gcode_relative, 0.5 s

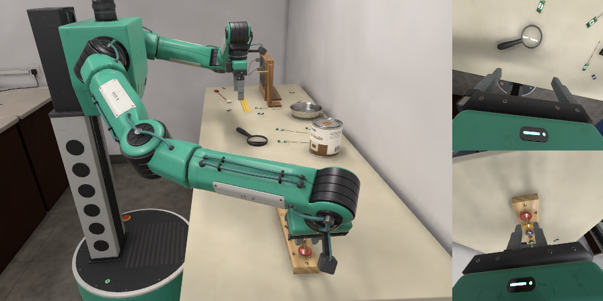R 560 -697 867, 2 49 -87, -100 3 0, 25. L 498 -58 1010, 0 0 -100, 0 -100 0, 110. Base. Camera 354 -1202 1344, 7 89 -45, 100 -9 -3

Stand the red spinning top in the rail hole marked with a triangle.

T1 G91 G1 X-29.5 Y32.1 Z78.8 A-0.1 B0.0 C0.0 S70.3
